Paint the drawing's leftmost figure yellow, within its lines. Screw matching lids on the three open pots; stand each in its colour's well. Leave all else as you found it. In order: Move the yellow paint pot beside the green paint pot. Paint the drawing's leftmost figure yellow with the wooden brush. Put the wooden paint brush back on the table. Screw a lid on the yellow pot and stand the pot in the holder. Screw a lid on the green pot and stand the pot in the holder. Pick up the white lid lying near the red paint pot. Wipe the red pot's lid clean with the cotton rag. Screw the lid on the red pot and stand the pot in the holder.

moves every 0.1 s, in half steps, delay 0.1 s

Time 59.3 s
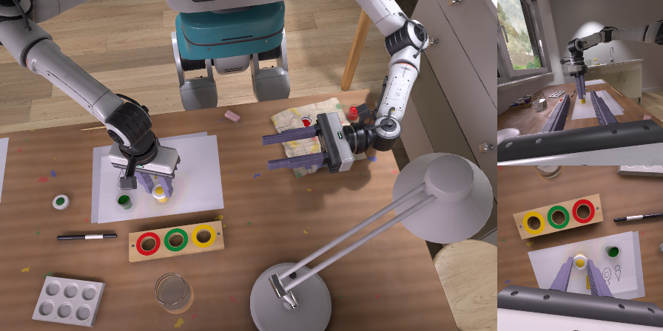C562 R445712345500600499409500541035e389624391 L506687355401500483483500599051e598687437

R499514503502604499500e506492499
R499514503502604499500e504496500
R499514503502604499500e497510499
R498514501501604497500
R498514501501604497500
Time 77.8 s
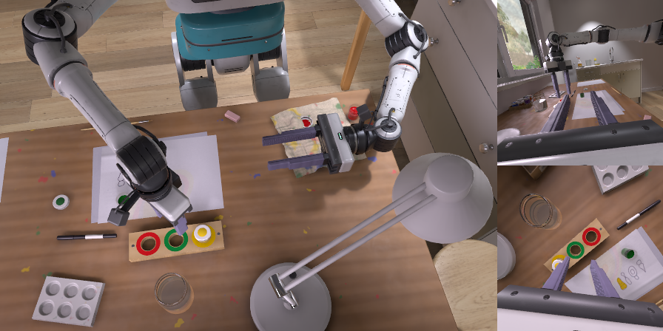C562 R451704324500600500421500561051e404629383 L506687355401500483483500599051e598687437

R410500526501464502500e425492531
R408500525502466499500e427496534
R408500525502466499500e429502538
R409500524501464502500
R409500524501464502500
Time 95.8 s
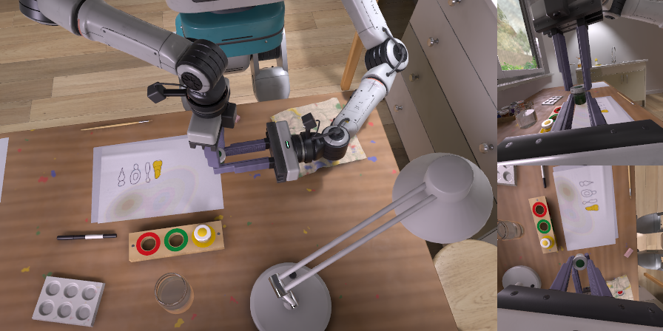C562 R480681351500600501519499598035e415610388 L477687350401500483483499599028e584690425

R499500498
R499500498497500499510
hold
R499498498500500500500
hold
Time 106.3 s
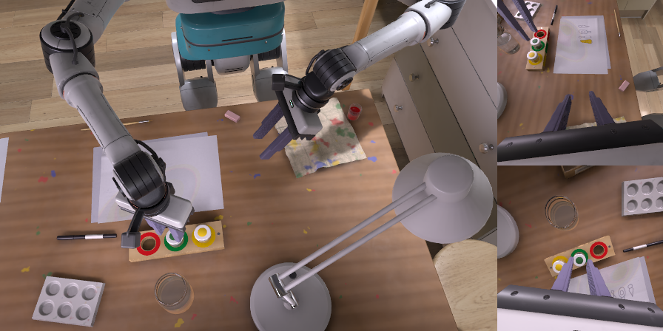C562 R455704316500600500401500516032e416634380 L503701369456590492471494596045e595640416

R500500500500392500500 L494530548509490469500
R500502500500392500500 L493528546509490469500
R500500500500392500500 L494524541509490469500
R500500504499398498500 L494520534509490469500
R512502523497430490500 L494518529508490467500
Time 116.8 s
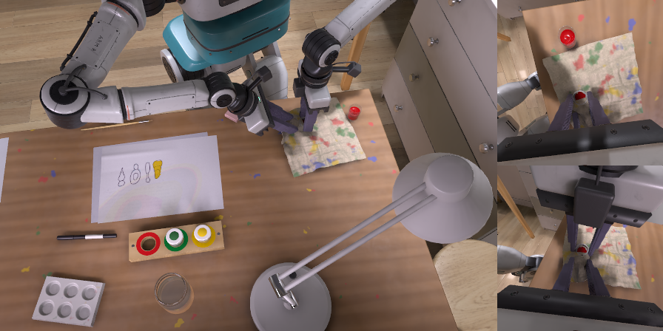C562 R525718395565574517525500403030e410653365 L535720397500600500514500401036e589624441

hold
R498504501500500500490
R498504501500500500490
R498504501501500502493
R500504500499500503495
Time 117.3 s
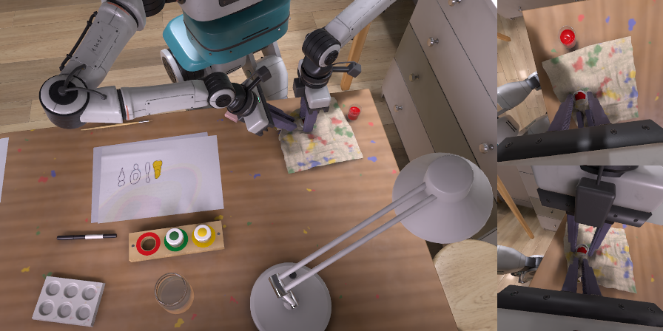C562 R525718395565574517525501403005e410653365 L535720397500600500514500401036e589624441

hold
hold
hold
hold
hold
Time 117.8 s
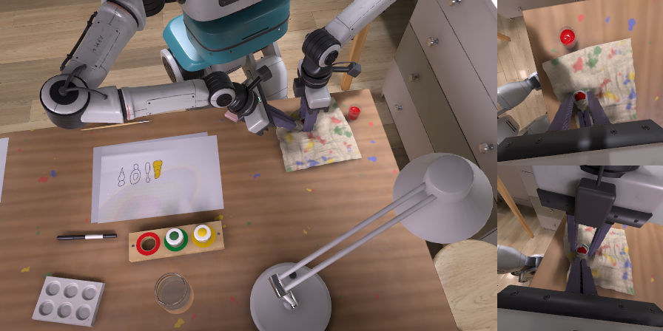C562 R526718395565574517525500403002e411653365 L535720397500600500514500401036e589624441

hold
hold
hold
hold
hold
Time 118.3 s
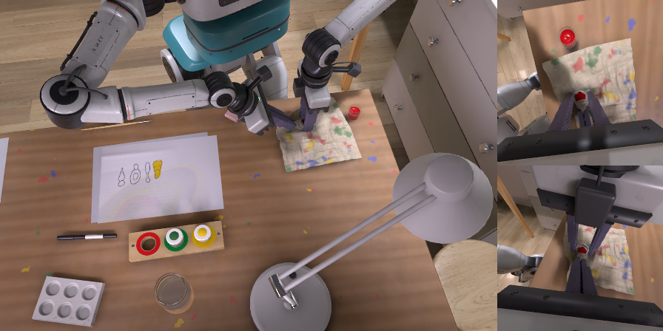C562 R526718395565574517525500403002e411653365 L535720397500600500514500401036e589624441

hold
hold
hold
hold
hold
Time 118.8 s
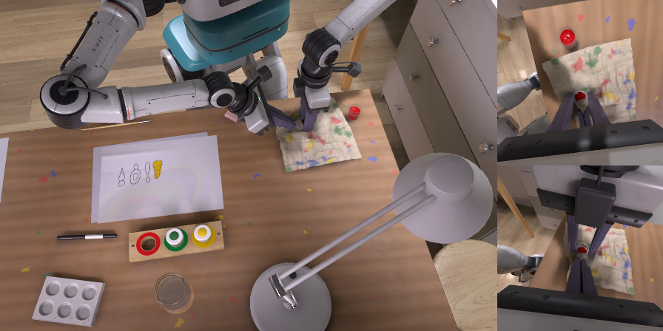C562 R526718395565574517525500403002e411653365 L535720397500600500514500401036e589624441

hold
hold
hold
hold
hold
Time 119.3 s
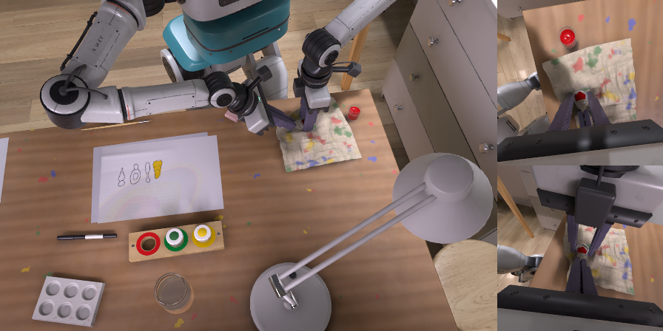C562 R526718395565574517525500403002e411653365 L535720397500600500514500401036e589624441

hold
hold
hold
hold
hold
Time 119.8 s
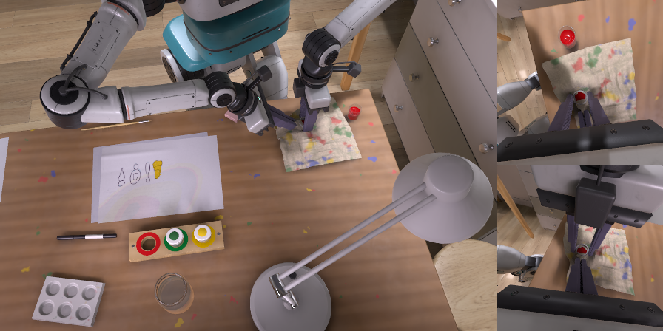C562 R526718395565574517525500403002e411653365 L535720397500600500514500401036e589624441

hold
hold
hold
hold
hold
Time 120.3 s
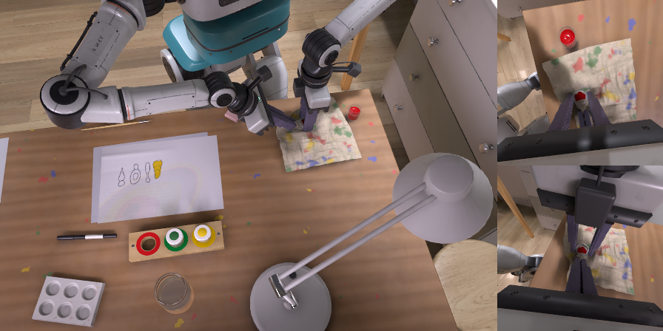C562 R526718395565574517525500403002e411653365 L535720397500600500514500401036e589624441

hold
hold
hold
hold
hold
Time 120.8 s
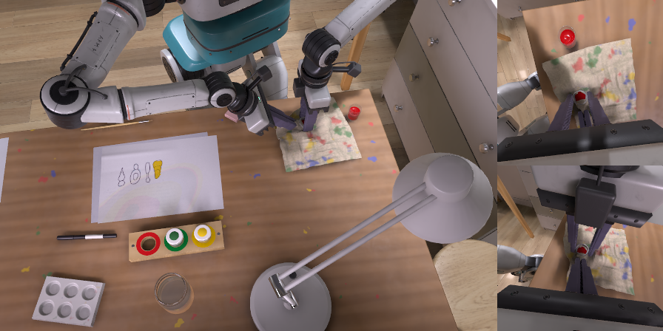C562 R526718395565574517525500403002e411653365 L535720397500600500514500401036e589624441

hold
hold
hold
hold
hold
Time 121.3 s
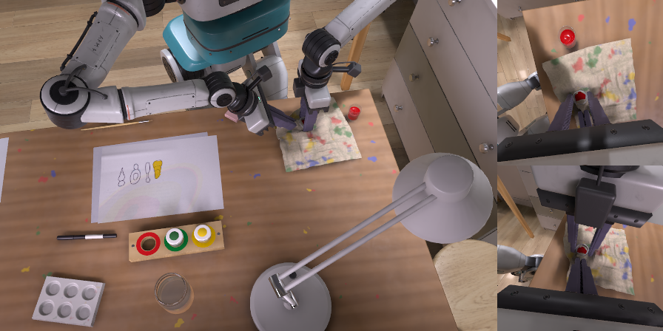C562 R526718395565574517525500403002e411653365 L535720397500600500514500401036e589624441

hold
R505484501
R514464503
R524460505
R526468505
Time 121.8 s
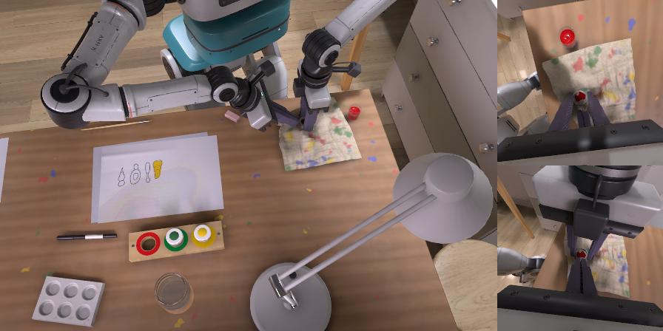C562 R528713396565574517525500403002e414650363 L535720397500600500514500401036e589624441

R518482503
hold
hold
hold
hold
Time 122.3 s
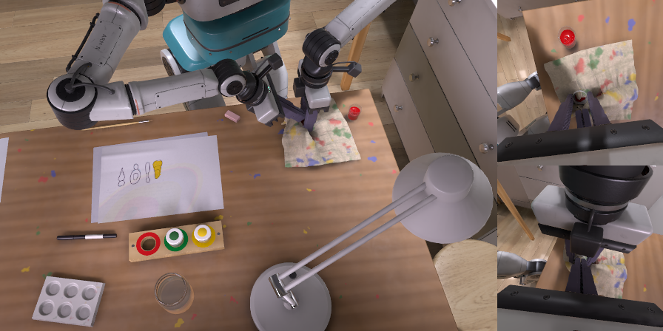C562 R531711396565575517525500403002e416650362 L535720397500600500514500401036e589624441

R487510498 L500494500
R476522495 L501486502
R474530495502500499500 L501480502
R479532496e477506509 L503476501
R489526497 L504478500
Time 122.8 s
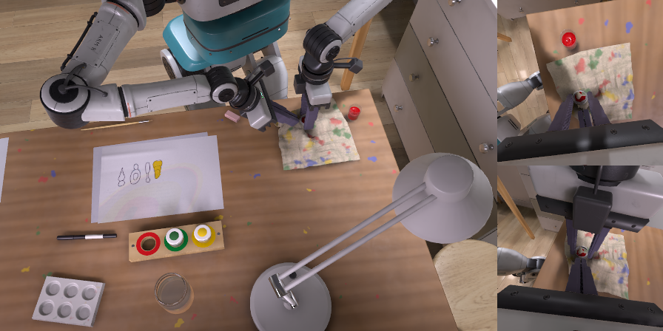C562 R526716396565574517525501403002e410652365 L535716397500600499514499401036e590622442

R497518499 L507484500
R498510501 L505492501
hold
hold
hold
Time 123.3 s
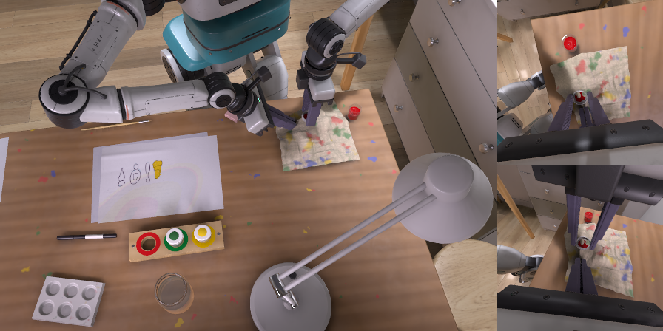C562 R525718395565574517525501403002e410652365 L536713397500600500514500401036e591621443

hold
L507500500
L514500501
L517500501
L516500504
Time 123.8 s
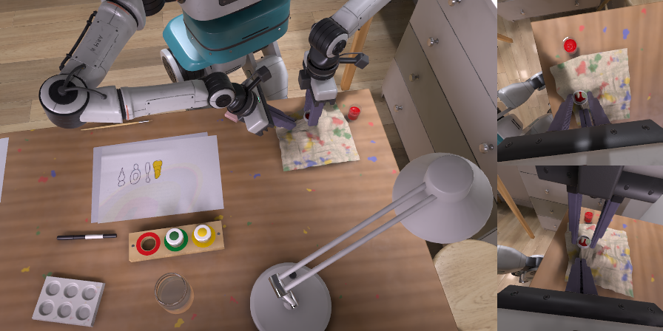C562 R525718396565574517525501403002e410652365 L538714398499600499514500401036e592621444

L511500503
R497502499 L504498500
hold
hold
hold
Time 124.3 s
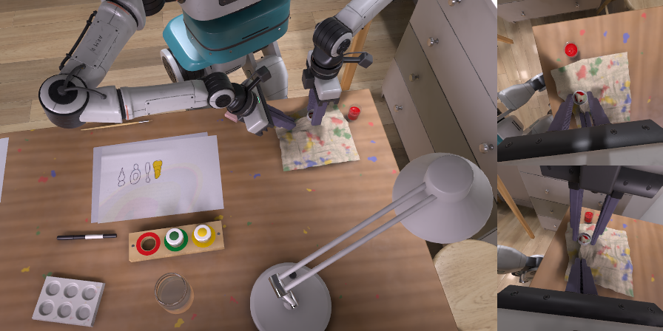C562 R525718395565574517525501403002e410652365 L539713398500600500514500401036e593621445

L497488499
L495476499
L493472500
L492474498
L495482499
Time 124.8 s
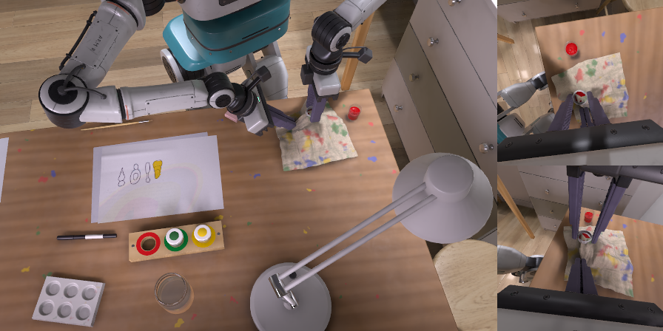C562 R525718396566574517525501403002e410652365 L538708398500600500514500401036e592619445

hold
hold
hold
hold
R492490498 L497516499
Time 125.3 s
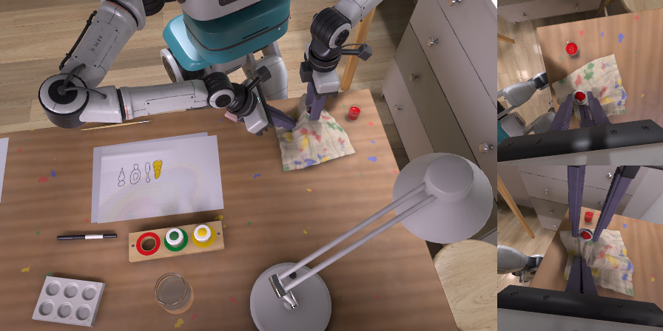C562 R525718395565574517525501403002e410652365 L537707398500600500514500401036e592618445

R482476497 L495530499
R486464497 L495532499
R495462499 L495528499
R505460501 L496526500
R514460501 L497520499
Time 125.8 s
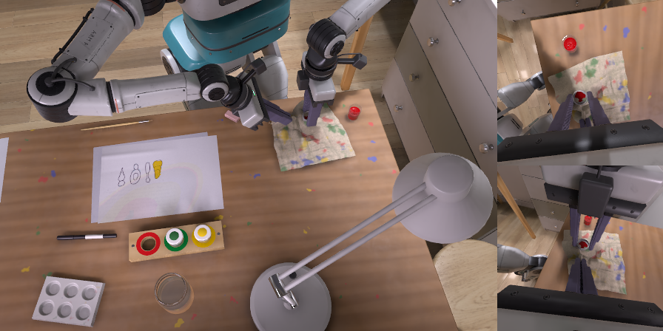C562 R523710395565574517525501403002e406648366 L536715397500600500514500401036e591622443

R518466503 L497512499
R518472503
R515476502 L500502500
R510478501
R504484500
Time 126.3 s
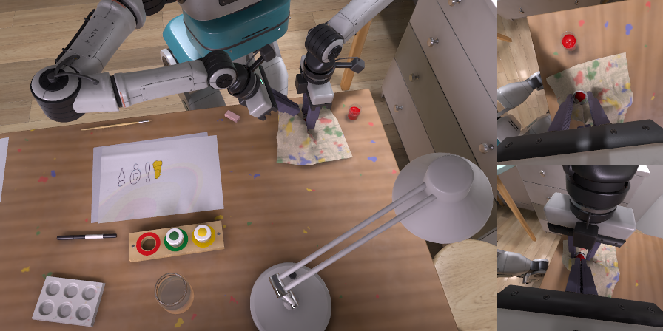C562 R527702396565574517525501403002e411645364 L536717397500600500514500401036e590623442

R503488501
hold
hold
hold
hold
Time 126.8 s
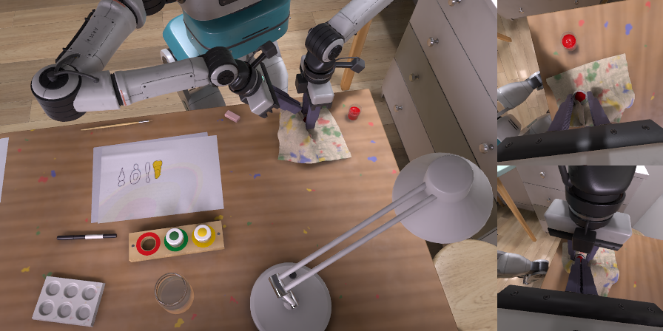C562 R527701396565574517525501403002e411645364 L536717397500600499514499401036e591623442

R505512501501500490500 L502510499
R511524503503498482500e479522508 L502518499
R511522503506498478500 L500518500
R513512502504500479500 L500512500
R508498502502500487500
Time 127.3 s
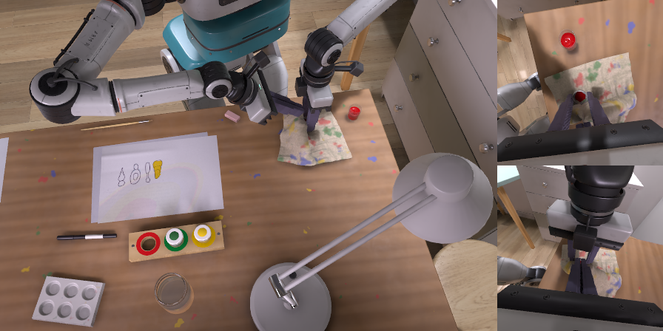C562 R530705396575563519526499403002e407650366 L536720397500600500514500401036e590624441

R505486501502500496500 L500502500
R503480501
R503482501
R500488500
hold
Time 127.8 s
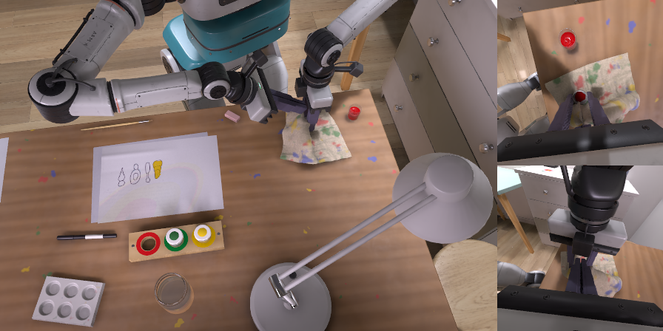C562 R531701397576562520526500403002e407649366 L536720397500600499514499401036e590624441

hold
hold
hold
hold
R495506499499500503500 L508502502
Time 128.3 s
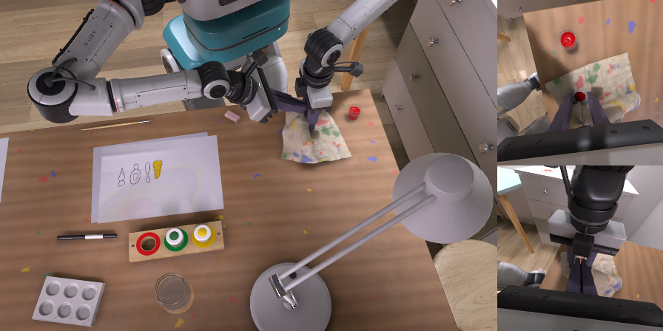C562 R531701396576562520526500403002e407649366 L536720397500600499514500401036e590624441

R489514497497500507500 L519502505
R485522498497500511500 L526502505
R485532498497500514500 L531502505
R486540497497500514500 L531502505
R487546498497502514500 L529502506
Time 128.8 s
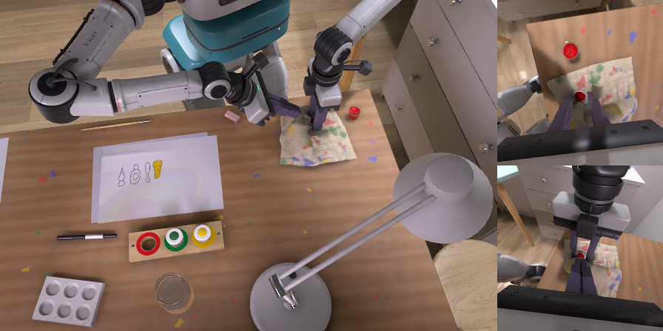C562 R527708396570569518526500403002e408650365 L542720399500600499514499401036e595624445

R490550499498502513500 L524502505
R493546500499500510500e515506494 L515502502
R495534499 L510502501
R497520499 L505500501
R498510501 L503488501
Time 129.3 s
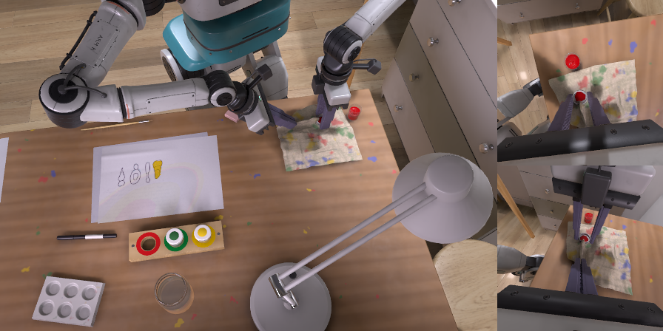C562 R525718395565574517525500403002e411652364 L546720399500600500514500401036e597625448

R500504500498500501500 L497474499
L492460498
L487456498
L492472498
L497490499
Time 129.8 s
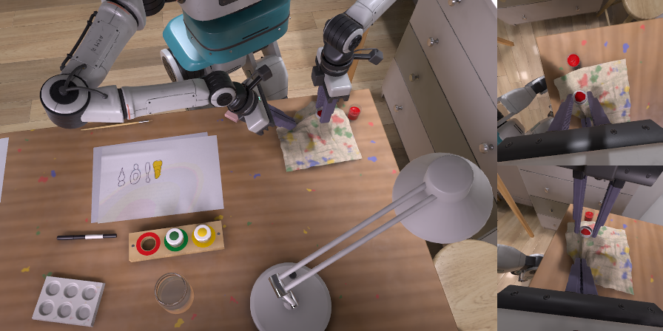C562 R525718395565574516525499403002e411652364 L544711399500600499514499401036e596620449

hold
hold
hold
hold
R500504500500500500540
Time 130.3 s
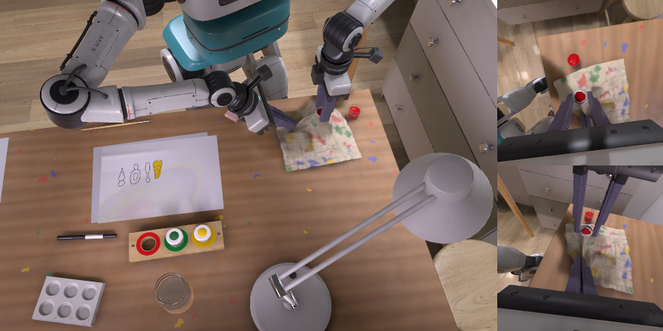C562 R525718395565574516525499403002e411652364 L544711399500600500514500401036e596620449

R500504500500500500540
R500504500501500502540
R500504500501500502540
R500504500500500500540
R498504501500500500528
